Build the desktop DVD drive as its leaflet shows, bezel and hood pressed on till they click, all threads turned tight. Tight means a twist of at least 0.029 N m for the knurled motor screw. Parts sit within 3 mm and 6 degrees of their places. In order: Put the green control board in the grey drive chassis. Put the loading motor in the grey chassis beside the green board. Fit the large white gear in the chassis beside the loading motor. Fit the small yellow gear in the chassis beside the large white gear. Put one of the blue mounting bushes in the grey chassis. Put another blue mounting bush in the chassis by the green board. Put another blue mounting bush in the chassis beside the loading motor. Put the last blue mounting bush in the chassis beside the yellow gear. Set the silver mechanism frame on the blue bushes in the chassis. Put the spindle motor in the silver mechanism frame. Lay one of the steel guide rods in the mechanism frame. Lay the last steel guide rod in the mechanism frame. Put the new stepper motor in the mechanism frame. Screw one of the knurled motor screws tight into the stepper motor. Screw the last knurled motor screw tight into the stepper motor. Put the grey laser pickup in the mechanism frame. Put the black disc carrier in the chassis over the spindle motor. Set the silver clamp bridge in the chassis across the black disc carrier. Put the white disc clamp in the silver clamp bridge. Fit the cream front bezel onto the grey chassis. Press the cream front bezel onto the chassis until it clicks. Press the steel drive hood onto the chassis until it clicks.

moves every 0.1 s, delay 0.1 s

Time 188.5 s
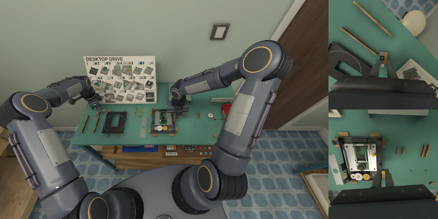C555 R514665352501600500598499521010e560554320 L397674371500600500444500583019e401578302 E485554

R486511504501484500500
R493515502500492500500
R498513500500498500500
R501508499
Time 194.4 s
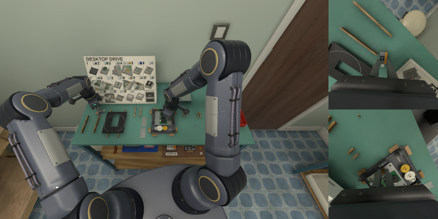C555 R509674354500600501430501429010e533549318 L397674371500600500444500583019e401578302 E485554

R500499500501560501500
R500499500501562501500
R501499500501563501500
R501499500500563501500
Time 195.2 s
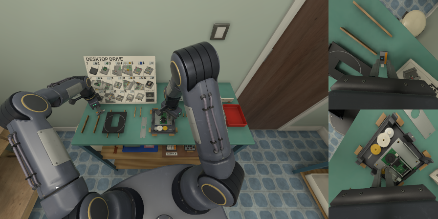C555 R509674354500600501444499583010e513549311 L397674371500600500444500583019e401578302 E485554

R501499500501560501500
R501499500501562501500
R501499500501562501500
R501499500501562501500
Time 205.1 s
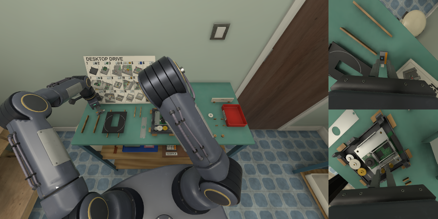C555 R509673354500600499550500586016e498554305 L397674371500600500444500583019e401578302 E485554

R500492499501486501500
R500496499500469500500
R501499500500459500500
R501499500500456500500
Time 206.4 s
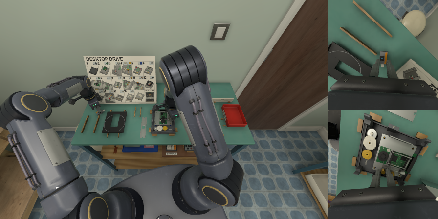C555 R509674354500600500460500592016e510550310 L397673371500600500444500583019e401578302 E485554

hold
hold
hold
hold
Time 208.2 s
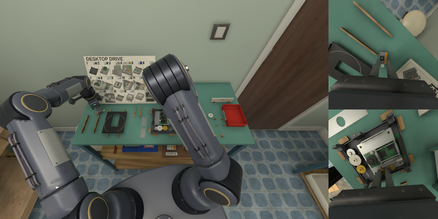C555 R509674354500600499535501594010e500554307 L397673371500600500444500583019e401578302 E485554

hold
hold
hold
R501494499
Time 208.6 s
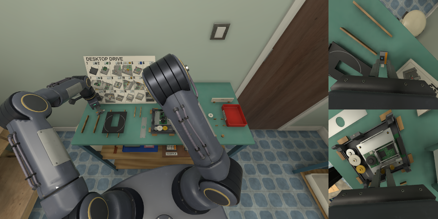C555 R509674354500600500535500594015e500553307 L397674371500600500444500583019e401578302 E485554

R501488499500498501500
R501488499500480501500
R501495499500457500500
R501499499500443499500
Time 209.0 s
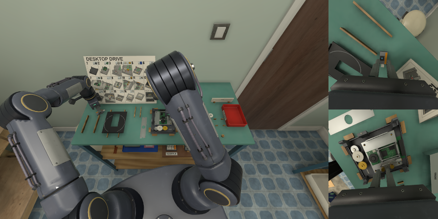C555 R509671354499600500517500599015e503551305 L397673371500600500444500583019e401578302 E485554

R500500499500440500500
R500499500500440500500
R501499499500440500500
R501499499501439500500
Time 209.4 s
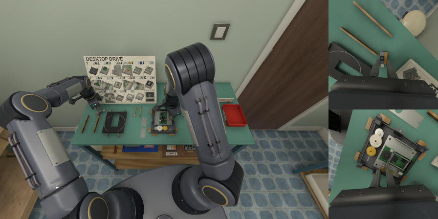C555 R509671354500600500436500577015e513548309 L397673371500600500444500583019e401578302 E485554

R501500499500441500500
R501500499500440500500
R500499499500440500500
R500499499500440500500
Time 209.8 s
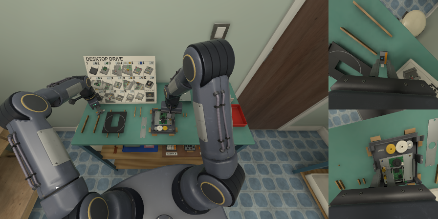C555 R509671354500600500400500501015e523547312 L397674371500600500444500583019e401578302 E485554

R500499499500439500500
R501500500501439500500
R501500499501439500500e518504508
R501500499500439499500
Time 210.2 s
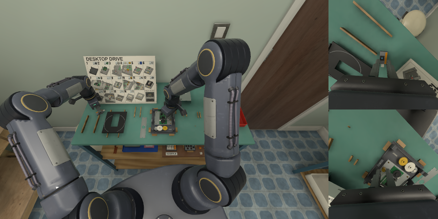C555 R509671354499600501443500418015e535548316 L397673371500600500444500583019e401578302 E485554

R500499499500439499500
R500499499500440500500
R501499499500439500500
R501500499500439500500
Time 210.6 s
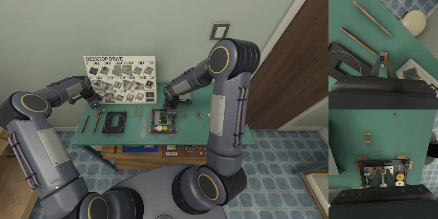C555 R509671354500600500516500401015e541549319 L397674371500600500444500583019e401578302 E485554

R500500499500439500500
R500500499500439500500
R500499499501439500500
R500499499501439500500
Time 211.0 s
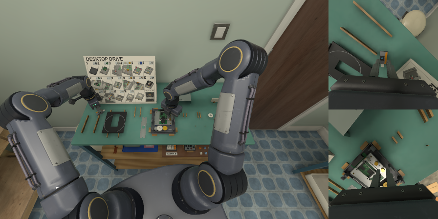C555 R509671354500600500591500459015e551553322 L397674371500600500444500583019e401578302 E485554

R501500499500440500500
R501500499500440500500
R501500499500440500500
R500504499500459500500
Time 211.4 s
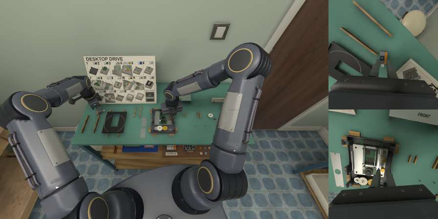C555 R509671354500600500591500542015e558557325 L397673371500600500444500583019e401578302 E485554

R500509499500482500500
R500508499
hold
hold
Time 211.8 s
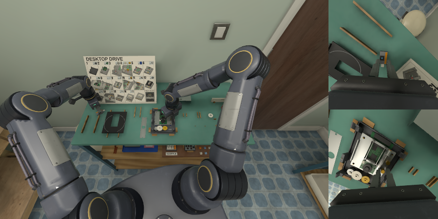C555 R509674354500600500583500556015e558560327 L397674371500600500444500583019e401578302 E485554

hold
R500499499500501500485
hold
hold
hold
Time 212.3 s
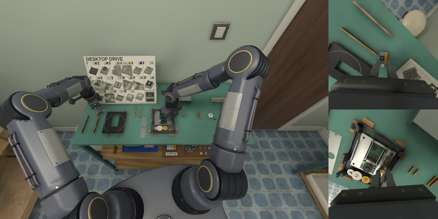C555 R509674354500600500583500555013e558560327 L397673371500600500444500583019e401578302 E485554

hold
hold
R500500500500508500500
R500500500500530500500
R500500500500550500500
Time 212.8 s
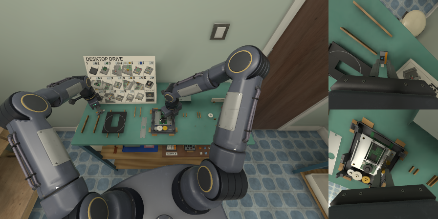C555 R509674354500600500585500552010e558560327 L397673371500600500444500583019e401578302 E485554

R501500500501558500500e481489494
R501499500501559500500
R501499500500560500500
R501499500500560500500
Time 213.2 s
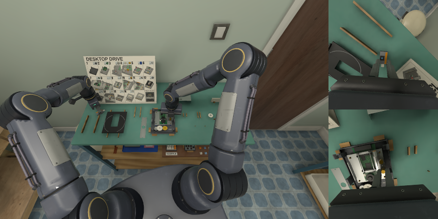C555 R509674354499600500595501469010e550555324 L397674371500600500444500583019e401578302 E485554

R501499500500560500500
R501499500500560500500
R501499500500559500500
R501499500500559500500
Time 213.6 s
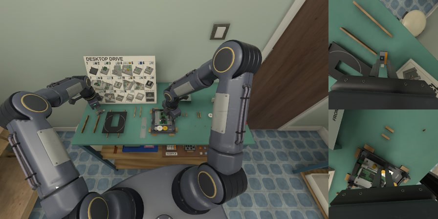C555 R509674354499600500539500408010e542552321 L397674371500600500444500583019e401578302 E485554

R501499499500558499500
R502499499500558499500
R502499499500560500500
R501499499500559500500e476497492
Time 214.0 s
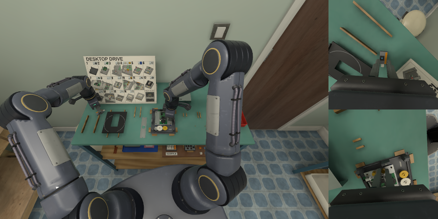C555 R509674354500600500457500410010e534549318 L397674371500600500444500583019e401578302 E485554

R501499499500559500500
R501499499500558500500
R501499499500559501500
R501499499500560501500
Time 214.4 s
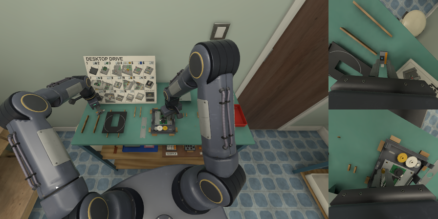C555 R509674354500600501408500462010e527548316 L397673371500600500444500583019e401578302 E485554

R501499499499559500500
R501499499499559500500
R501499499500559500500
R501499499500559500500
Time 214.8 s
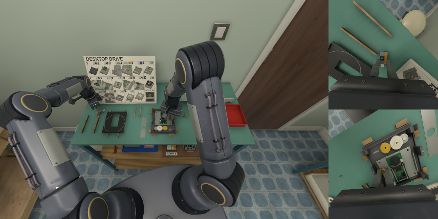C555 R509674354500600500410500545010e518549312 L397673371500600500444500583019e401578302 E485554

R500500499500558500500
R500501500500558500500
R500500500501540500500
hold
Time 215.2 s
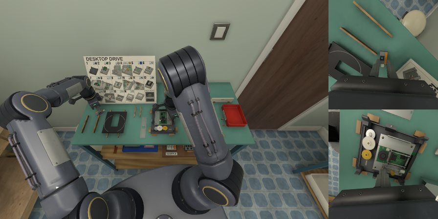C555 R509673354500600500482500598000e506551308 L397673371500600500444500583019e401578302 E485554

R501500499500502501500
hold
R501500499500500500500
hold
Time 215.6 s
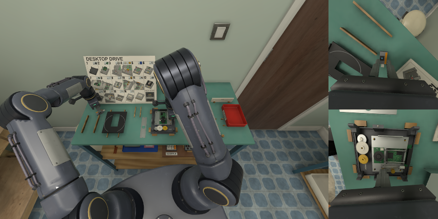C555 R509673354499600500488500599000e506551308 L397673371500600500444500583019e401578302 E485554

hold
R501499499500500500516
hold
hold
hold
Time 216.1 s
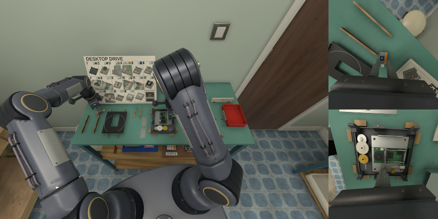C555 R509673354500600500488500599000e506551308 L397673371500600500444500583019e401578302 E485554

hold
hold
R500500499500496500500
R500502499500482500500
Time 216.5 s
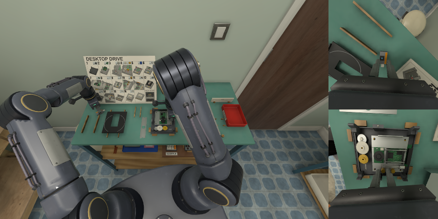C555 R509673354500600500488500599016e506551308 L397673371500600500444500583019e401578302 E485554

R500502500500472500500
R501501500500479500500
R501500499500491500500
hold
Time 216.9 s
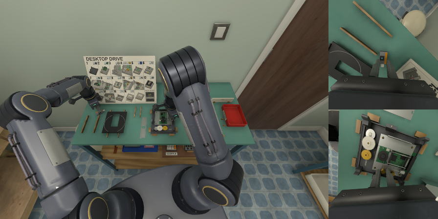C555 R509674354500600500461500592016e509550310 L397673371500600500444500583019e401578302 E485554

hold
R500499499500500500484
hold
hold
R501500500
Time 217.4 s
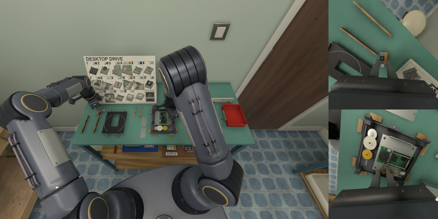C555 R509674354500600500460500592011e509550310 L397673371500600500444500583019e401578302 E485554

hold
hold
R501500499500505500500
R501500499500524500500
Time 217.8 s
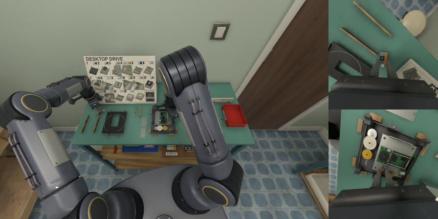C555 R509674354500600500462500593010e509550310 L397673371500600500444500583019e401578302 E485554

R501500499500542500500
R501500499500552500500
R501500499500549500500
R501500499500531500500
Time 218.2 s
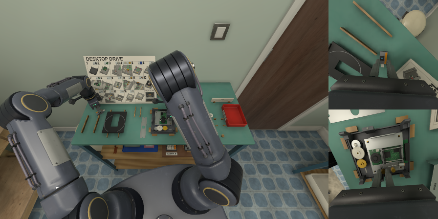C555 R509674354500600500518500598010e504552308 L397673371500600500444500583019e401578302 E485554

hold
hold
R501500500500500500510
R501500500500500500505
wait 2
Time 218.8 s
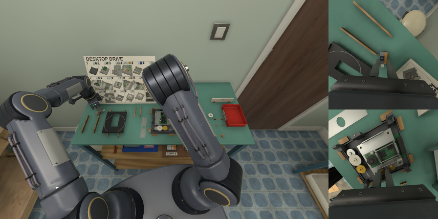C555 R509674354500600500535500594010e500553307 L397673371500600500444500583019e401578302 E485554

hold
R500499499
hold
R501495499
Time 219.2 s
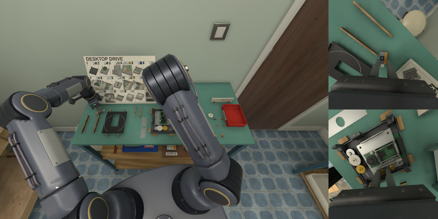C555 R509674354500600500535500594015e500554307 L397673371500600500444500583019e401578302 E485554

R501489499
R501489499500485500500
R500494499500461499500
R501498499500445500500
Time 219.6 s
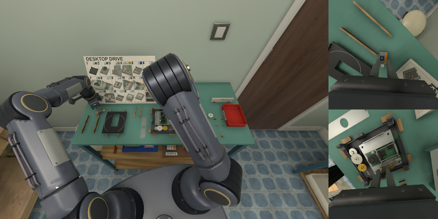C555 R509671354500600500529500596015e501552305 L397673371500600500444500583019e401578302 E485554

R501499500500440500500
R501500499500439500500
R500500499500439500500
R501499499500439500500
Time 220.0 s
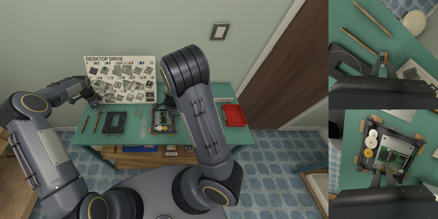C555 R509671354500600500440500580015e514548309 L397673371500600500444500583019e401578302 E485554

R501499499500439500500
R501500499500439500500
R500500499500440500500
R500499499500440500500
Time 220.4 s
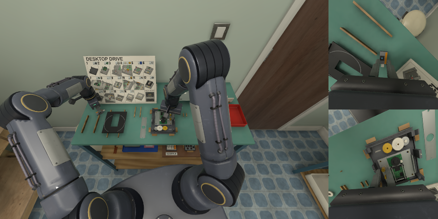C555 R509671354500600500401500516015e522547312 L397673371500600500444500583019e401578302 E485554

R501499499500440500500
R501499499500439499500
R501500499500440499500
R500500499499439500500e518505509
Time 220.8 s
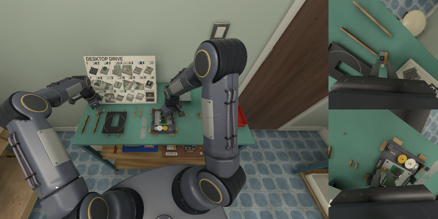C555 R509671354500600501432501427015e534548316 L397673371500600500444500583019e401578302 E485554

R501499500499440500500
R500499499500441500500
R500499499500439500500
R500500499500438500500
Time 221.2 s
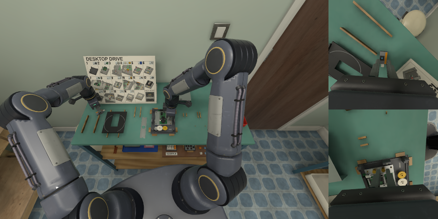C555 R509671354500600500500500400015e539549318 L397673371500600500444500583019e401578302 E485554

R501500500500439500500
R501500499500440500500
R500499499500439500500
R500499499500439500500
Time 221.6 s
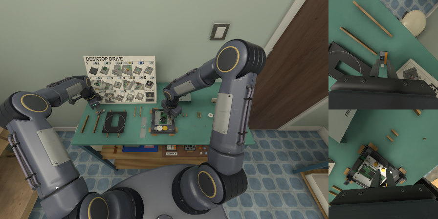C555 R509671354501600500576500436015e548552321 L397673371500600500444500583019e401578302 E485554

R501500499500439500500
R501500499500438500500
R500500499500439500500
R500503499500455500500
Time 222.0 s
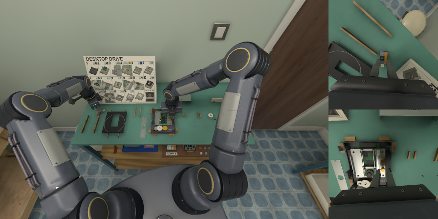C555 R509671354501600500598499518015e555556324 L397673371500600500444500583019e401578302 E485554

R500508499500478500500
R500509498
R500505499500500500500
hold
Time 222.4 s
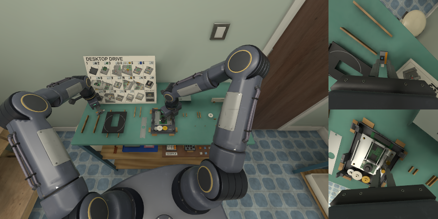C555 R509673354500600501583499556015e557559326 L397673371500600500444500583019e401578302 E485554

hold
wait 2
R500498499499501501500
hold
R501499499
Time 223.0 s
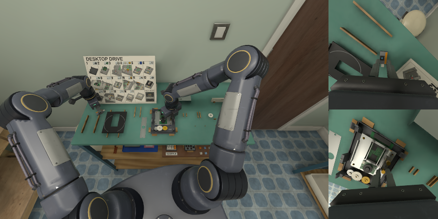C555 R509674354500600499584500555015e558560327 L397673371500600500444500583019e401578302 E485554

hold
hold
R500499499501500500485
hold
R500499499500500500500
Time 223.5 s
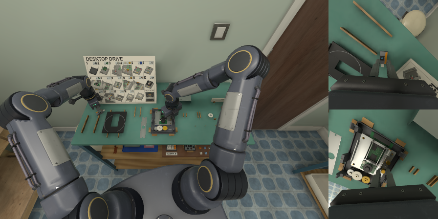C555 R509674354500600500584500555015e558559326 L397673371500600500444500583019e401578302 E485554

hold
hold
hold
R500500499500504500500
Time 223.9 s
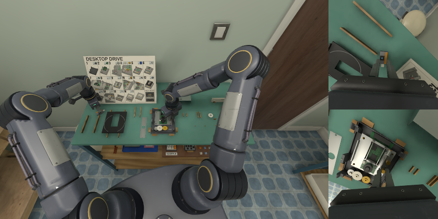C555 R509673354500600500584500555010e558559326 L397673371500600500444500583019e401578302 E485554

R500500499500523500500
R500499499500545500500
R501499499500556500500
R501499500500560500500
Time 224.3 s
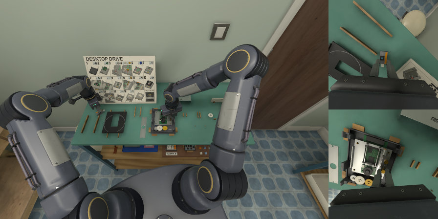C555 R509674354499600500599501516010e554557325 L397673371500600500444500583019e401578302 E485554

R501499500500560500500
R501499499500559499500e478491494
R501499499500558499500
R501499499500559499500
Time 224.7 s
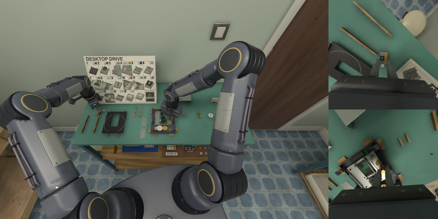C555 R509674354499600500577500436010e546553322 L397673371500600500444500583019e401578302 E485554

R501499499500559500500
R501499499500560500500
R500499499499558500500
R500500499499559500500
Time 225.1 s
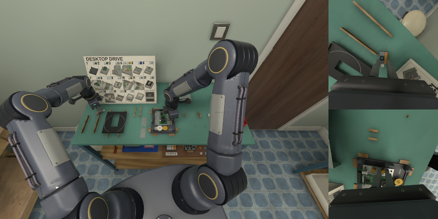C555 R509674354499600500514500401010e540551320 L397673371500600500444500583019e401578302 E485554

R500500499500560500500
R500499499500558500500
R500499499500559500500
R501499500500559500500
